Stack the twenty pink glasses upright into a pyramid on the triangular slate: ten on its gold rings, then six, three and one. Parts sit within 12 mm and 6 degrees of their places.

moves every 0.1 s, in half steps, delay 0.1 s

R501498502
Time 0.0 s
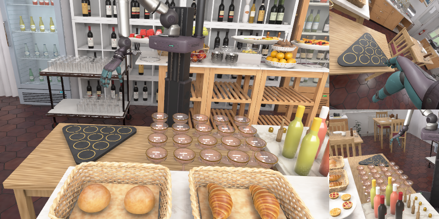C523 R434599581500600500444500417096t515488623i521606624m504606625r487607622l472604602e440465634

B502502505
B507506517
B513513533
B519519548
B524525560
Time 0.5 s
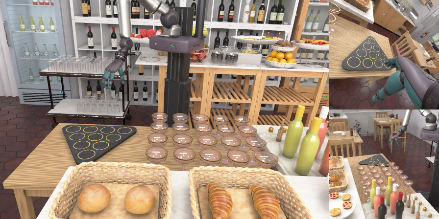C523 R442599568500600500451500413096t515488623i521606624m504606625r487607622l472604602e444465621

B527528568
B528529571
B527528570
B524526565
B521522556
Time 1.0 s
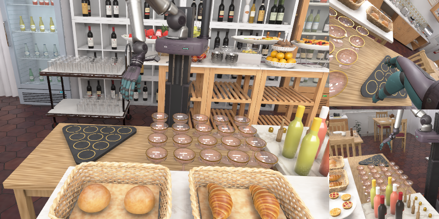C523 R474599532500600500474500403096t515488623i521606624m504606625r487607622l472604602e463465584

B516517543
B510510527
hold
hold
R497500503
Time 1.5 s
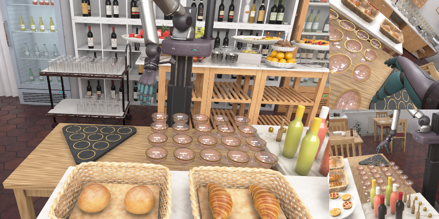C523 R488599522500600500483500401096t515488623i521606624m504606625r487607622l472604602e471464573

hold
hold
hold
hold
hold
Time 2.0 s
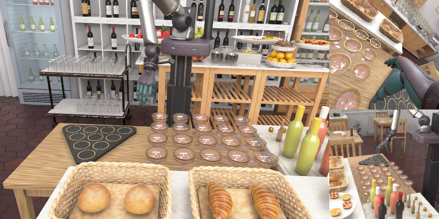C523 R487600522500600500483500402096t515488623i521606624m504606625r487607622l472604602e471465573

hold
R501498502
Re506500506
Re510500511
R501498502e516500516
Re520500521
R501496502e523500524
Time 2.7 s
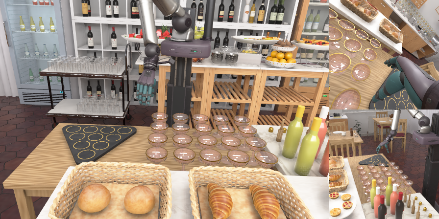C523 R487600522500600500483500402096t515488623i521606624m504606625r487607622l472604602e472465574

Re527502529
Re528504533
Re531506534
Re531508536
Re531510534
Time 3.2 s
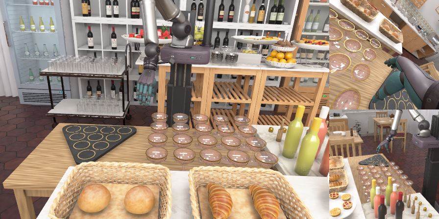C523 R487599522500600500483500402096t515488623i521606624m504606625r487607622l472604602e479466581

Re531510534
R501500502e528512531
Re524512526
Re520510521
hold
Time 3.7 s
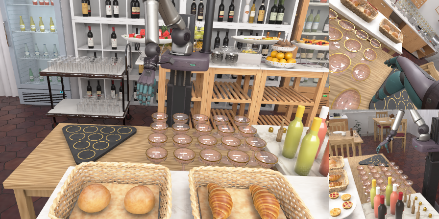C523 R487599522500600500483500402096t515488623i521606624m504606625r487607622l472604602e483468586

R499500503
hold
hold
hold
Ri501500500r500495501
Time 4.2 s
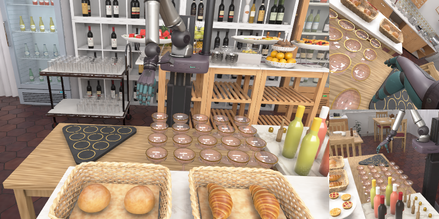C523 R487599522500600500483500402096t515488623i521606624m504606625r487607622l472604602e485468588

Rm501500500r500472499l501485506
Ri502500500m502500500r501440477l505454502
Rr502443452l507438477
Rr506470449l506455454
Rr502493473l504484459
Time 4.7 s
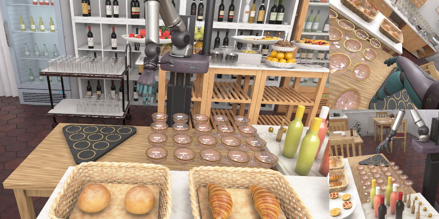C523 R487600522500600500483500402096t515488623i523605624m506606625r490540577l478539581e485468588

hold
Rr500500496l501500495
R504496501l501501498
R513486494
R525482487500506500500
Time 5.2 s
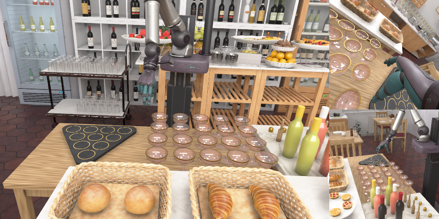C523 R487599522500600500483500402096t515488623i523606624m506606625r491540567l479539560e485468588

R539492478500514500500
R548512473500524500500
R549540470500536500500
R541560473500544500500
R533574480500548500500
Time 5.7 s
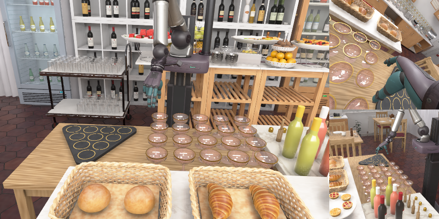C523 R495601517501600500469500405096t515488623i523606624m506606625r491540566l479539560e496467579

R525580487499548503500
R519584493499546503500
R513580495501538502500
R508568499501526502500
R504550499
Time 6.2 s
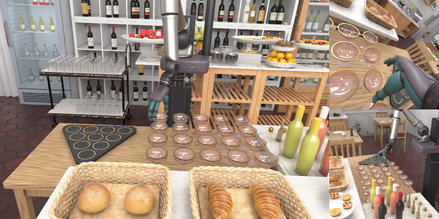C523 R500619514500600500440500420096t515488623i523606624m506606625r491540566l479539560e506481556

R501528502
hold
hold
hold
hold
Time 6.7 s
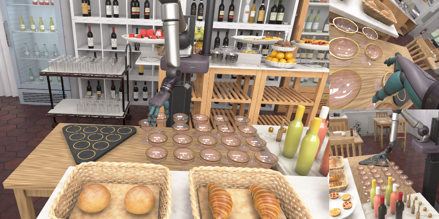C523 R500623514500600500438500422096t515488623i523606624m506606625r491540566l479539560e506485553

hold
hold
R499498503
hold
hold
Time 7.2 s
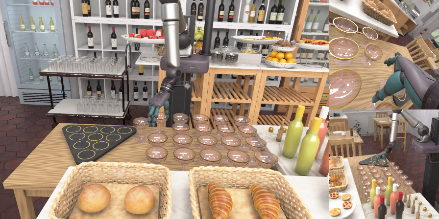C523 R500622514500600500438500421096t515488623i523606624m506606625r491540566l479539560e506485553

hold
R499498503
R497494503
R492482507
R481472513500496500500
R459466523500488500500
R439468532500476500500
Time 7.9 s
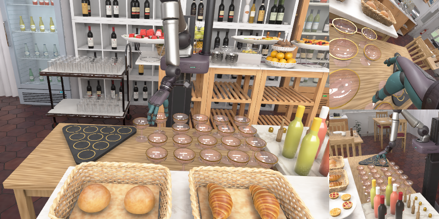C523 R499620515500600500438500421096t515488623i523606624m506606625r491540566l479539560e505483555

R419480541499468498500e398484571
R412494545499462498500e378500576
R414512545499466498500e376518570
R428524538500472500500e392528556
R450532526500482500500e420534532
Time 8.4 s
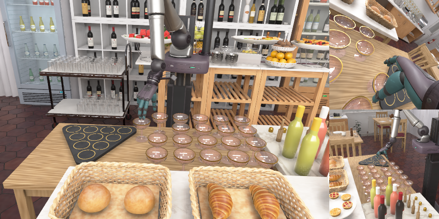C523 R483618523500600500457500410096t515488623i523606624m506606625r491540566l479539560e483481570

R472530516
R488520508
hold
hold
hold
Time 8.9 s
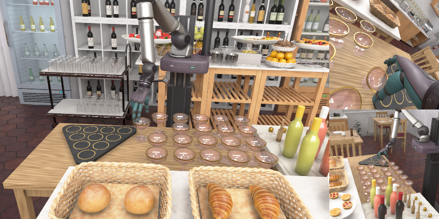C523 R478622525500600500463500407096t515488623i523606624m506606625r491540566l479539560e477485571

R498516501
R497534499
R497548499
R499550498
R500542500
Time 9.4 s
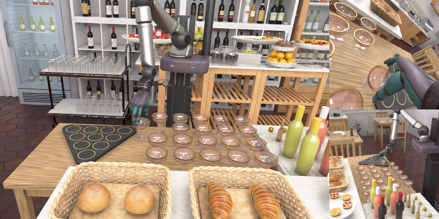C523 R477628525500600500463500407096t515488623i523606624m506606625r491540566l479539560e475489569

R501532502
R501520502
hold
hold
hold
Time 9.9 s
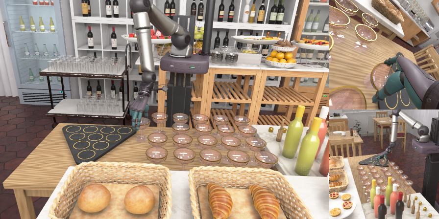C523 R477633525500600500463500407096t515488623i523606624m506606625r491540566l479539560e472496566

hold
Rt500505501i500492501m500495500
hold
Rt500505501i500493500m500495500
Rt500506500i501495500m500495500
Rt500506500i501495500m500495500
Rt500505500i500494500m500495500
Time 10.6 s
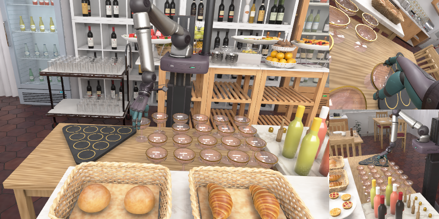C523 R477633525500600500463500407088t515495624i523595625m506600625r491540566l479539560e472496566

Rt499500500i500499500m500495500
Rt500499500i500501500m501495500
Rm501495500
Rm500495500
Rt500506501i500497500m500499500
Rt500515502i499493501m500496500r499501498l500500498
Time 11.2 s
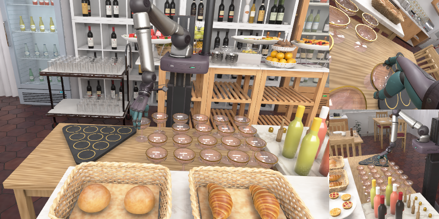C523 R477633525500600500463500407081t515496624i524593625m507591625r491540566l479539560e472496566

Rt500522501i499490501m500492499r500500497
Rt501522501i499489501m500489499r500500497l500500497
R496492501r500500497
R491478503i499488501r500500497l501500498
R474462505498502501500r500500497l501501498
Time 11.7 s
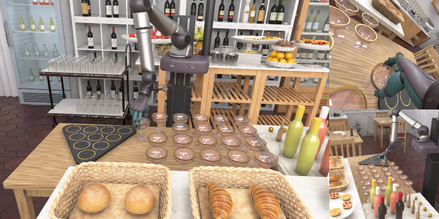C523 R477633525500600500463500407076t515501625i524592625m506592625r490540562l479540557e472495567

R453452510500508500500t501519500r500500497l501501498
R426448513500514500500l500500498
R404452516500518500500m500489499r500501497l500500498
R394460518500520500500
R392472518500522500500l500501498
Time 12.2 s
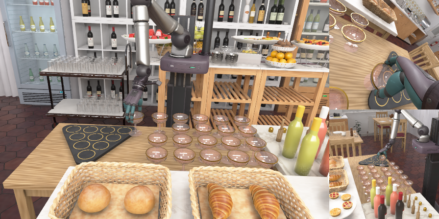C523 R465624527500600500456500410075t515501624i524592626m506591625r491541558l479540553e471487576

R388478518500524500500
R380484520500528500500t500519501r499501499
R370486522500532500500
R364488524498536501500
R361490525499536503500r500502499l500501499
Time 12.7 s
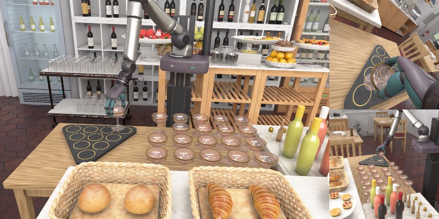C523 R441620530501600500440500420076t514501624i524591626m506591625r490542557l479541552e466487583

R359492526501536502500
R358492524501536502500
R356494524500536500500
R358496524498534501500
R362500522498530501500
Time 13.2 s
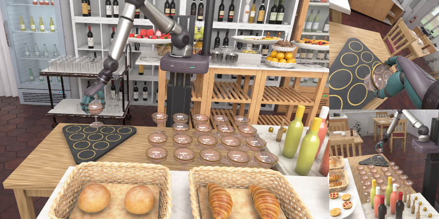C523 R414620535500600500423500436076t514501624i524591626m506591625r490543556l478542551e463490584

R374504522501524502500
R390510519501520502500
R416514514501514502500
R441518512
R465516508
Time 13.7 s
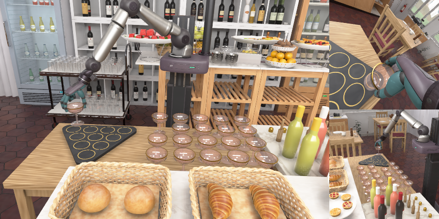C523 R388622539501600500413501451076t514501624i524591626m506591625r490543556l478542551e457501583

hold
hold
hold
Rt502519501i499489500
hold
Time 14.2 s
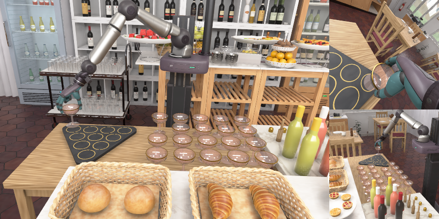C523 R384624540500600500413500451076t514501624i524591626m506591625r490543556l478542551e455503583

hold
hold
R504496501
hold
R504496501
hold
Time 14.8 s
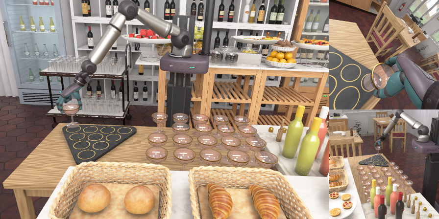C523 R385624539500600500413500451075t515500624i524591625m506591625r490543556l478542551e456503583

hold
R501506504
R499516504503500501500
R499522504
R499524504
R501518504501502502500
R501516504
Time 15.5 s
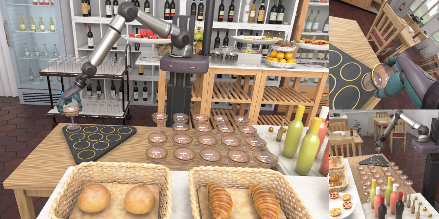C523 R385627540500600501413500451075t515500624i524591625m506591625r490543556l478542551e455505582

hold
Rt500520501
hold
hold
Rt500510501i500495501m500495500
Rt501500500i500499500m500499500
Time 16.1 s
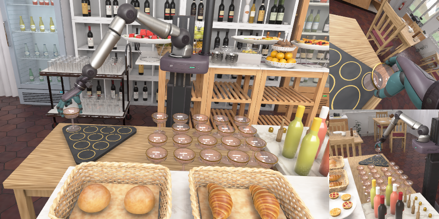C523 R384629540499600501412500452077t515500624i524592625m506592626r490543556l478542551e455507581

Rt500498500i500502500m500502500
Rt500496500i500504500m500504500
R503498501t500491499i500511500m500512500r500499502l500499501
Rt501489498i499510500m500513500r500496504l501497503
Rt500493498r500499505l500499504
Rt500498499i500503499r500499503l500499503
Rr500501504l500499505
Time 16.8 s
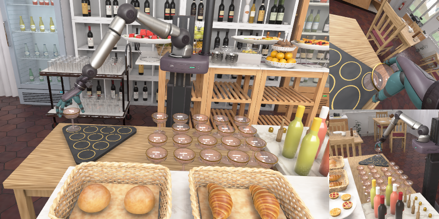C523 R384629540499600501412500452096t515487622i523603625m506606626r490541560l478540554e455507581

Ri500502499
Rt500500501r500501503l501500504
Rr500500502
hold
Rr500499501
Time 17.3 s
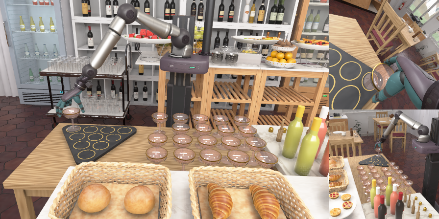C523 R385629540499600501412500452096t515487623i523605624m506607626r490542565l479539560e455507581

hold
Rr500499501
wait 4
R503490501
R503474501
R507456502
R515446501
R537448502500498500500
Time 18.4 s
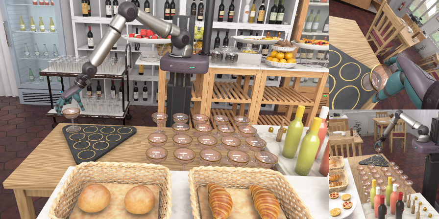C523 R385624540499600501412500452096t515488623i523605624m506607626r490540566l479539560e457503581

R560458502500494500500
R591468505500490500500
R616478506499486498500
R634484507499482498500
R642488508499478498500
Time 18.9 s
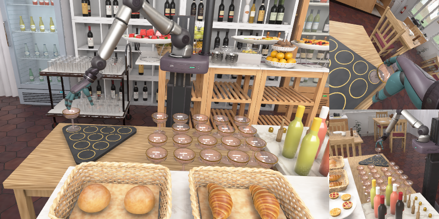C523 R400618540499600501415500447096t515488623i523605624m506607626r490540566l479539560e462493583

R644492507500476500500
R644494507500476500500e525460517
R635496504499476498500e522468514
R618498506499478498500e518476511
R604500506499480498500e515482506
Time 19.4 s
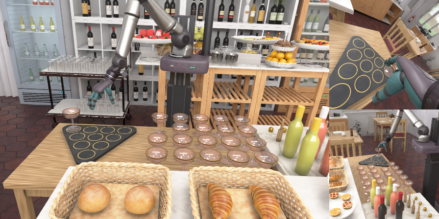C523 R430617541499600501426500433096t515488623i523605624m506607626r490540566l479539560e468483586

R595502505499482498500e513486500
R601504505499482498500e513490495
R614504505500478500500e517492488
R629506506500476500500
R637506505500474500500
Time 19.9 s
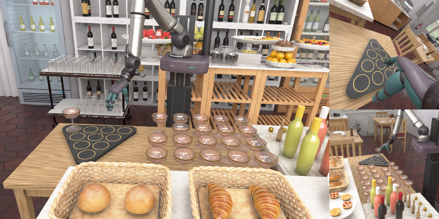C523 R452618542499600501436500423096t515488623i523605624m506607626r490540566l479539560e472480584

R644508507499474498500
R646510507499474498500
R644510507499476498500
R641512508500478500500
R630512508500482500500
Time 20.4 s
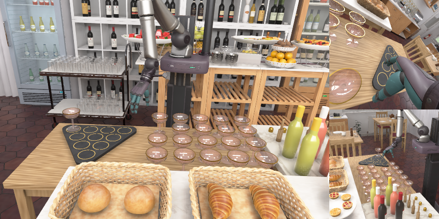C523 R478620542500600500449500414096t515488623i523605624m506607626r490540566l479539560e476481577

R615512507500486500500e528528440
R593512506499490498500e523528450
R567512504e515526459
R544510504
R522506503500498500500
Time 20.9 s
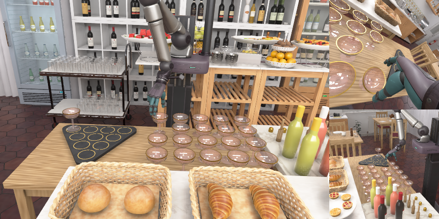C523 R499622543500600500457500410096t515488623i523605624m506607626r490540566l479539560e482487564

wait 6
R498500501
hold
hold
hold
hold
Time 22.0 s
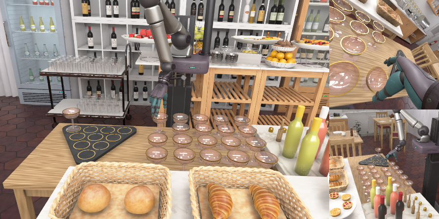C523 R500623543500600500457500410096t515488623i523605624m506607626r490540566l479539560e483488563

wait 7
R499514503
R499532503
R499544503
R501546502
R501538502
R501530502
